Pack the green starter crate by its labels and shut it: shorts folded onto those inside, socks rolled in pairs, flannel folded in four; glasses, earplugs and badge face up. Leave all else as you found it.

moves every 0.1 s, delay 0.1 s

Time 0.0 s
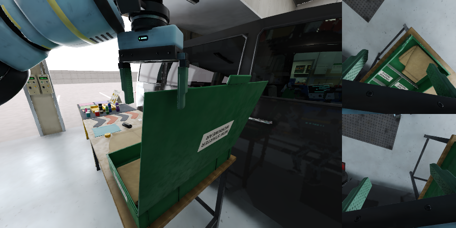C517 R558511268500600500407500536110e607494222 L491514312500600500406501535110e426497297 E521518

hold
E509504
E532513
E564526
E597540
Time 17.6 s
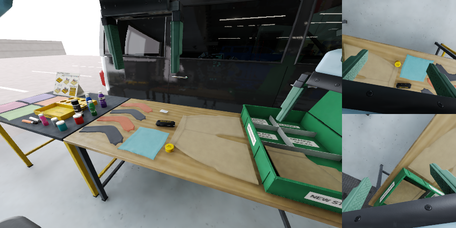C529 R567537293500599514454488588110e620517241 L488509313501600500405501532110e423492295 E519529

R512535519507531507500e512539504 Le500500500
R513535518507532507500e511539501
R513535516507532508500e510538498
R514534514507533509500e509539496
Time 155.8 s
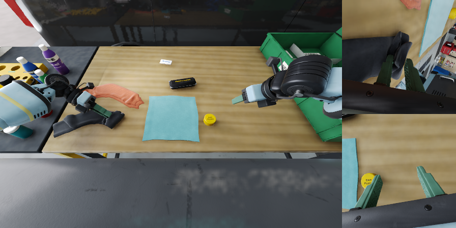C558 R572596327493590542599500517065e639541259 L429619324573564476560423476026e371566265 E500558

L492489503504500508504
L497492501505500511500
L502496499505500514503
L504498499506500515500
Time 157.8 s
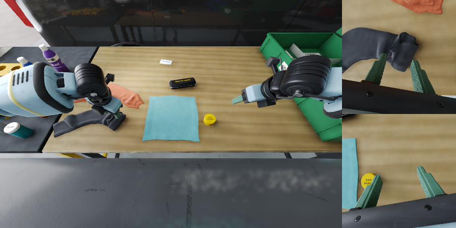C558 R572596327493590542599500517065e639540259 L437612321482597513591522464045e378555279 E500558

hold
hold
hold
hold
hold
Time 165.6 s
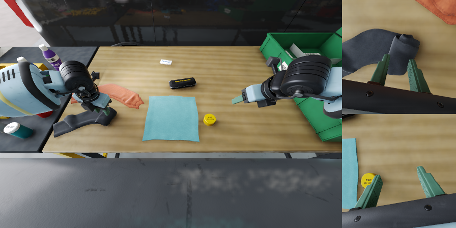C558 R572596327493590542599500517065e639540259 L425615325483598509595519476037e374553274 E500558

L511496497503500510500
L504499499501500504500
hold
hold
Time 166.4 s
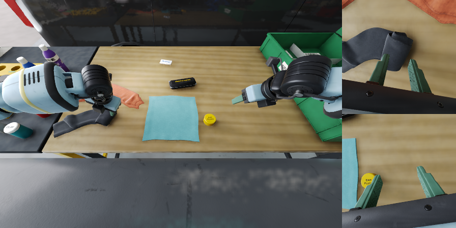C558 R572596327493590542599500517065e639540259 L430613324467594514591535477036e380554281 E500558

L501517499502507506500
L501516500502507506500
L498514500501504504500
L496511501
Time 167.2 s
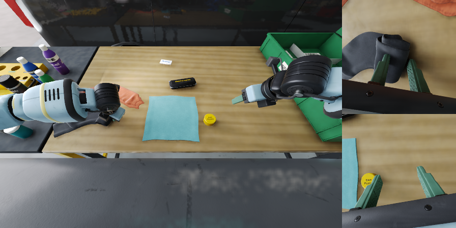C558 R572596327493590542599500517065e639540259 L428625324462590519585543469033e382559282 E500558

L497502501497500491500
L498502501497500491497
L498502501497500491500
L498502501496500491497
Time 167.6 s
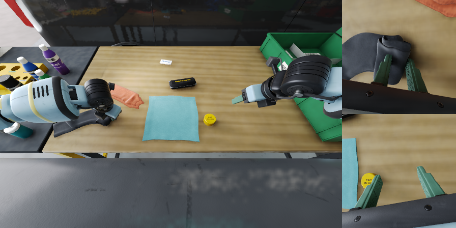C558 R572596327493590542599500517065e639540259 L427625325474595515590530468028e378558278 E500558

L497502501496500491500
L497503501497500491497
L497503501497500491500
L497503500497500491497
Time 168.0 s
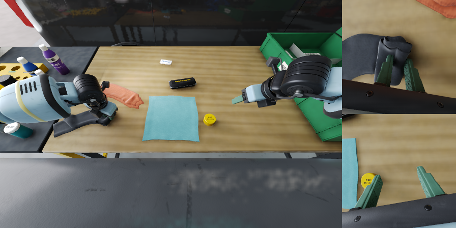C558 R572596327493590542599500517065e639540259 L426626326487599511593516466022e375557274 E500558

L498503500498500494500
L499503500499500498497
hold
L499504500499500500497
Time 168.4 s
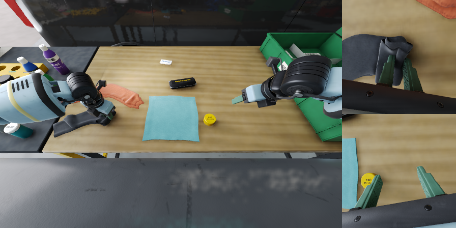C558 R572596327493590542599500517065e639540259 L426626326494599509594509466017e373557272 E500558

hold
L501503499500500500497
L504502498
L509500496499500500497
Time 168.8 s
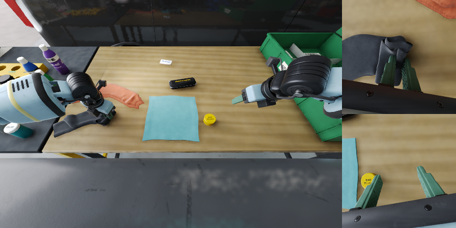C558 R572596327493590542599500517065e639540259 L426625326494599509594509466013e373557272 E500558

L517500497499501500500e506499509
L523501498500502499497
L525502499500502499500
L524502499499502499500
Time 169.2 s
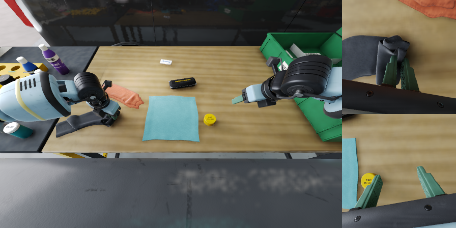C558 R572596327493590542599500517065e639540259 L433625325494600508593508465009e375557275 E500558

L524502499499502499500
L525502498
L525502498500502499500
L525502498499502499500
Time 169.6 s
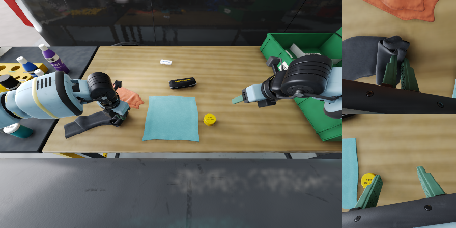C558 R572596327493590542599500517065e639540259 L444625324496600508592507462009e381559280 E500558

L525502499499502499500
L523502499499502499500
L515502499
hold
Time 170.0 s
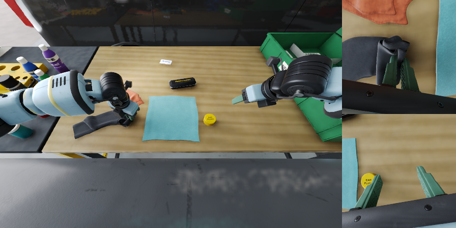C558 R572596327493590542599500517065e639540259 L453625324497600507591506460009e387561285 E500558

hold
hold
L499498499498499495500
L498495500496498490500
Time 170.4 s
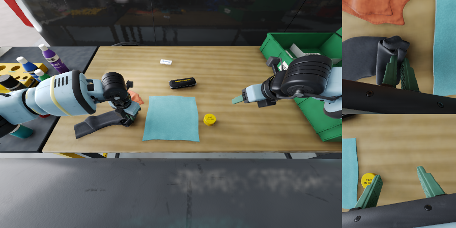C558 R572596327493590542599500517065e639540259 L454625324498600506591505460009e388561286 E500558

L496493500495498487500
L496493500495498487500e485495488
L496492500495498488500
L496492501495497488500
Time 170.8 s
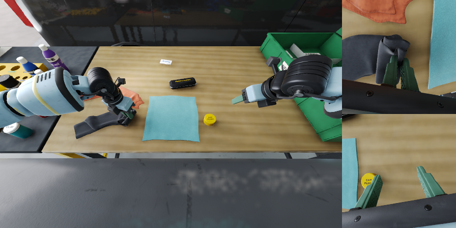C558 R573596327493590542599500517065e639540259 L452622324516599500592485463009e382560281 E500558

L494493501495496487500
L491495501495494486500
L490494501496493486497
L490494501496493486500
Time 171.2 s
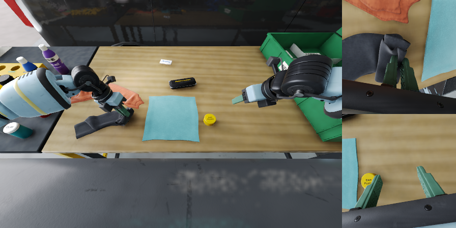C558 R572596327493590542599500517065e639540259 L449619324536593495589464472008e376560275 E500558

L490494502496493486500
L489496502496493487500
L486500502497491489500
L484504502498489491500
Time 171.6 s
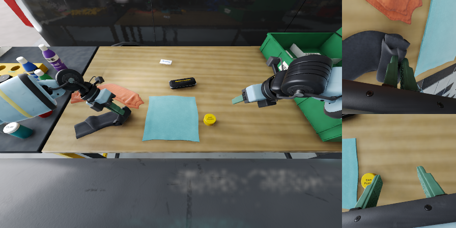C558 R572596327493590542599500517065e639540259 L444617325554584495582446484007e371561267 E500558

L483507502499488492500
L483508502499488491500
L486510502500490489500
L489512502500492488500
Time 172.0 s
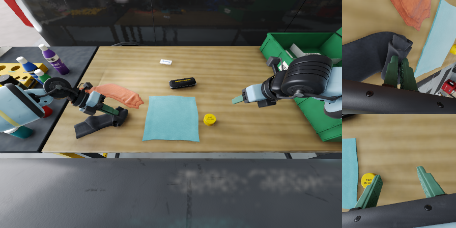C558 R572596327493590542599500517065e639540259 L437620326565576504576435499007e366561259 E500558

L494509501500496492500
hold
hold
L500500500
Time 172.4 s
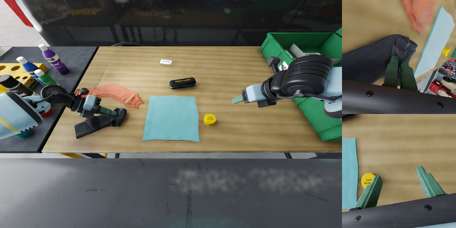C558 R572596327493590542599500517065e639540259 L435622327572569508569428502007e365563255 E500558

L500500500500500501505
L499500500499500506500
L498500500499500511504
L498500500500500514500
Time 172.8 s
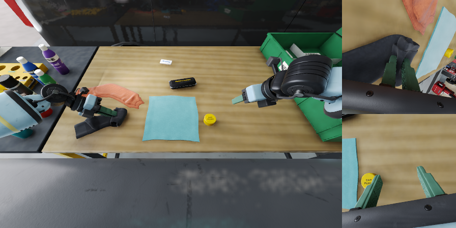C558 R573596327493590542599500517065e639540259 L434622326567573507573432503016e365563256 E500558

L498500500500500514506
L497501500500500515500
L496502500500500515506
L495502500499500515500
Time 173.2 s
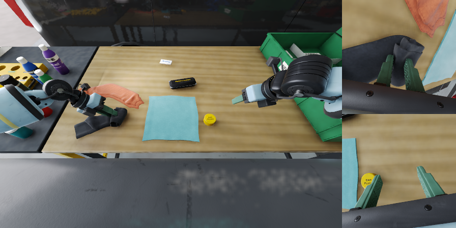C558 R572596327493590542599500517065e639540259 L433623326550586507586450503028e366560259 E500558

L495502500499500516505
L496502500500500516500
L496500500500500515500e506495513
L498493500499500513500
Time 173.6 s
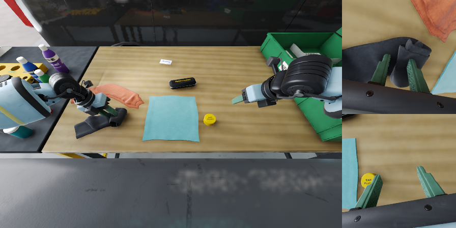C558 R572596327493590542599500517065e639540259 L431623326529596507596471503033e368559263 E500558

L500485501499500512500
L502482500500500512500
L504483500500500512503
L510488500499500514500
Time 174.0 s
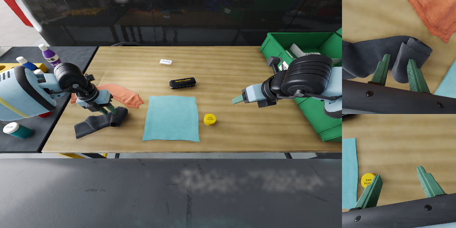C558 R572596327493590542599500517065e639540259 L431617326510599506599490504034e371556269 E500558

L516493501499500517500
L520495501499500518500
L520494501499500519500
L519494501500500519500
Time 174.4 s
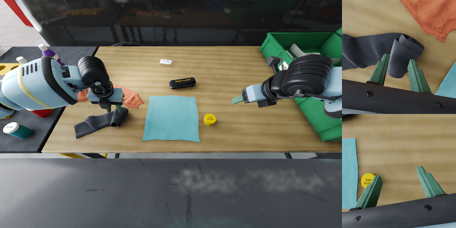C558 R572596326493590542599500517065e639540259 L438614327485599505599515504036e381555281 E500558

L519494500500500517500e536491529
L512496500500500510500e523490518
hold
hold
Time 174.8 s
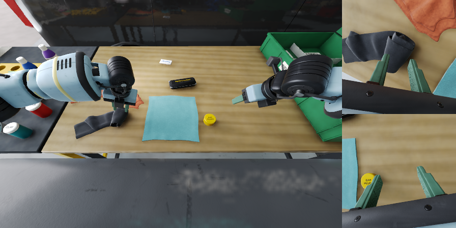C558 R572596326493590542599500517065e639540259 L445611327466594504594534504036e394552292 E500558

L499500500499500500500
hold
hold
L501508498501506504503e504497503
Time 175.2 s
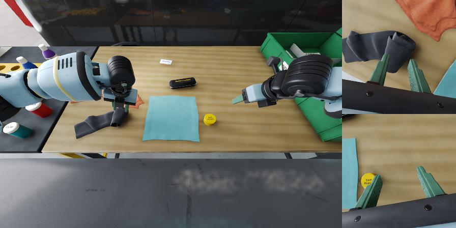C558 R572596326493590542599500517065e639540259 L445611327465594504594534503036e395552293 E500558

L501516496501512508504e509494506
L502518495501514509500e511498506
L501517496501513508500
L499515497500508505500
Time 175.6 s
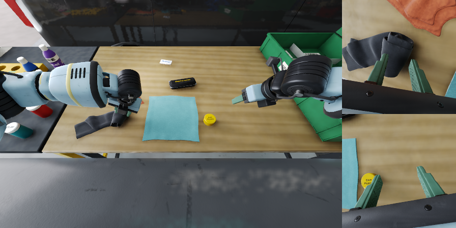C558 R572596327493590542599500517065e639540259 L445618326457589512589545489040e398552295 E500558

L496512500
L496510501
L496510500500500499497
L496507501499500495500
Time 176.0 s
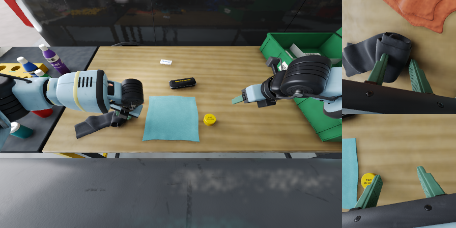C558 R572596327493590542599500517065e639540259 L444624325455588513587547484040e399554295 E500558

L496503501498500492497
L497501500498500490500
L498502500498500489497
L497502501498500489500
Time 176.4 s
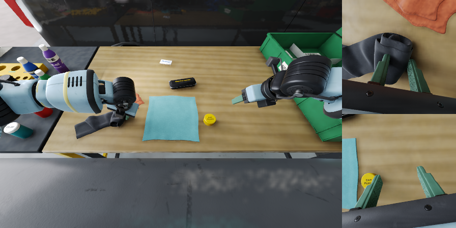C558 R572596327493590542599500517065e639540259 L442625326466593511592536483031e394555292 E500558

L497502501498500490497
L497502500498500490500
L497502500499500490497
L497503500498500489500
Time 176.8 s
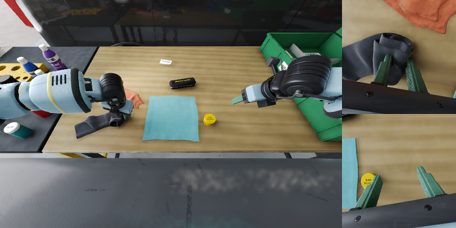C558 R572596327493590542599500517065e639540259 L441625326481598509596520483025e387555287 E500558

L497503501498500490497
L497503500499499494500
L498503500499499498497
hold
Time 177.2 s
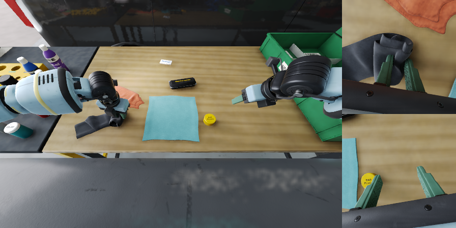C558 R572596327493590542599500517065e639540259 L440625326492599507598509483020e382555282 E500558

L500503500500500500497
hold
L499503500499500499497
L498500499498499494500
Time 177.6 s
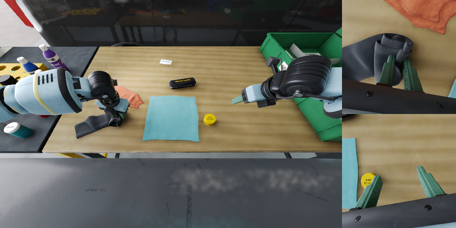C558 R572596327493590542599500517065e639540259 L440625326492599507598509483016e381555282 E500558

L497496499498498489497
L496494499498498486500
L496493498497498485497
L497493498497497485500
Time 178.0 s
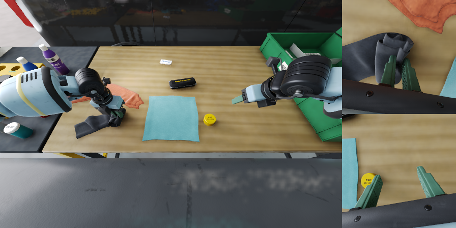C558 R572596327493590542599500517065e639540259 L439623326509599504599492486011e377555277 E500558

L497492500498497486497e486496484
L494493499499496486500e485496481
L491494498499494485500e484498477
L490494498499492485500
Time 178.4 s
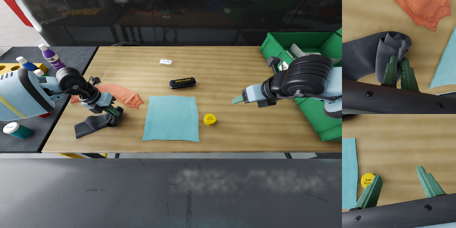C558 R572596327493590542599500517065e639540259 L437620325530595503595470492009e370553269 E500558

L491495498499492485500
L491494498500492485500
L489495498500492486500
L487499497500491488500
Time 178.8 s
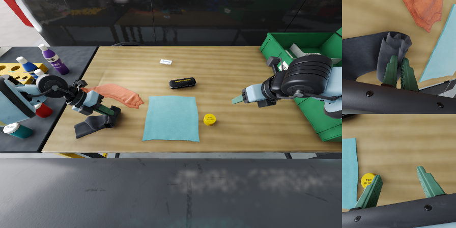C558 R572596327493590542599500517065e639540259 L432617324550586508586449503008e364553259 E500558

L485504497501488490500
L484506496502487491500
L484507496501488490500
L486509497502490490500
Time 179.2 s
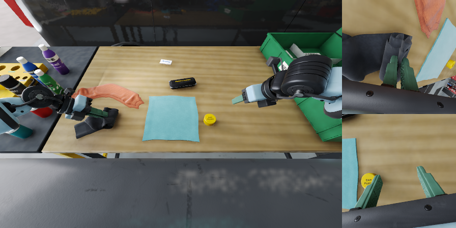C558 R572596327493590542599500517065e639540259 L426618323561577519576437516008e360552249 E500558

L489511498502492491500
L494508498500495499500
L496503499497498508507
L498500499496500513500
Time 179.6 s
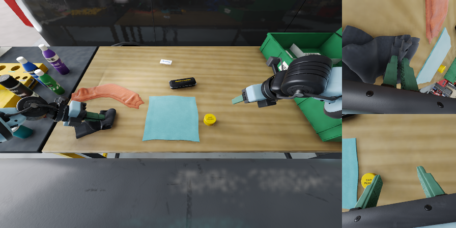C558 R573596327493590542599500517065e639540259 L422622322563573526570432523008e358552243 E500558

L498500499496500514510
L497501499496500514500
L496502499495500514506
L496502499495500515500
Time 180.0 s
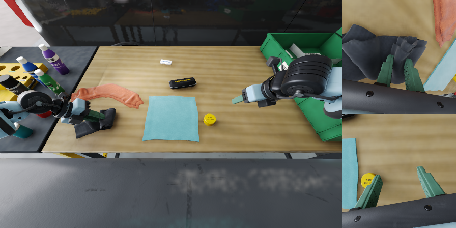C558 R572596327493590542599500517065e639540259 L420622321546586521582449527027e359551246 E500558

L495502499495500515506
L496502499495500515500
L496500499496500515500
L498492500496501513500e506496516
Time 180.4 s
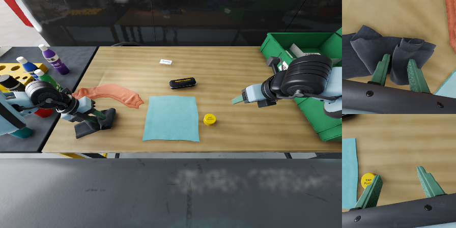C558 R572596327493590542599500517065e639540259 L419623321526596514591471530034e361552252 E500558

L500484501496500512500
L502481501496500511500
L504482501496500511500
L509486503496500514503
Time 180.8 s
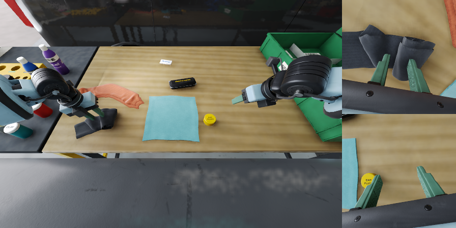C558 R572596327493590542599500517065e639540259 L419616321508599508595490531034e364550259 E500558

L515492505495500516500
L519495506494500517500
L519495507494500518500
L519494507494500518500
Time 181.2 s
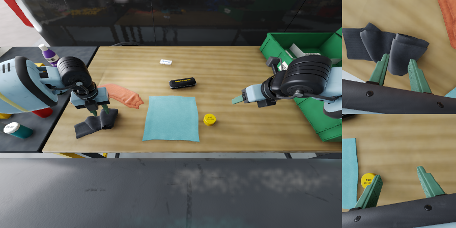C558 R572596327493590542599500517065e639540259 L425613323484599500594515531037e373550273 E500558

L518494505495500516500
L511496503497500510500
hold
hold
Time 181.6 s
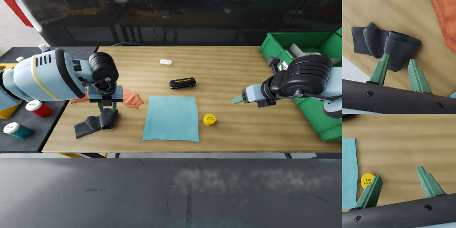C558 R572596327493590542599500517065e639540259 L431611325466594494589535529037e386550287 E500558

hold
L502506499500506503500
L504511497499511506505e509500507
L504514496498512507500e511496509
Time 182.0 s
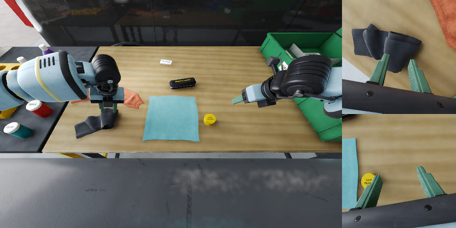C558 R572596327493590542599500517065e639540259 L432612325462593496590537524037e387551288 E500558

L503513498499512508508e512494510
L504513498499512508500e512498509
L504513497499511507500
L501512498499507504500
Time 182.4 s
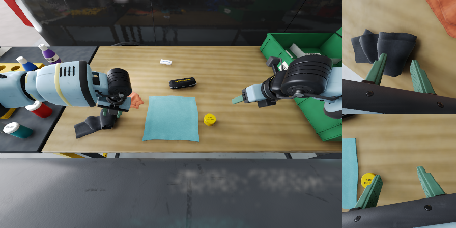C558 R572596327493590542599500517065e639540259 L433618323452588502587548507045e392549292 E500558

L497511499
L495510500
L495510500500500499497
L496507500500500495500
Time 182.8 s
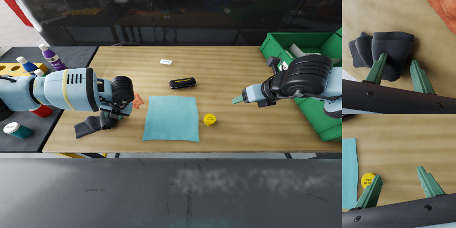C558 R572596327493590542599500517065e639540259 L432623323450586503586550503045e394552292 E500558

L497503500501500491500
L497502500501500488497
L497502500500500488500
L496502500500500488497
